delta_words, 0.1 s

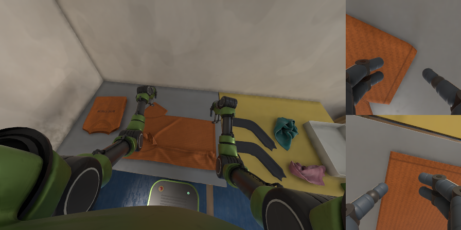R 300 771 486, -1 99 -11, 17 -11 -98, 45, tips 0 -32 146, 12 30 147, -12 30 147. L -160 784 670, 2 99 15, 32 -15 93, 57, tips 0 37 145, 12 -37 146, -12 -37 146. Base. Head 8 56. Camera 853, 0 83 56, 100 0 0

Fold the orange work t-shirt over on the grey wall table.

R down 23 near 6 tipaway 2 cw 2 tipright 1 open 1t500500500i500500500 L left 8 down 19 near 5 tipnear 5 tipleft 1 close 1t500500500i500500501m500501500 B500500500
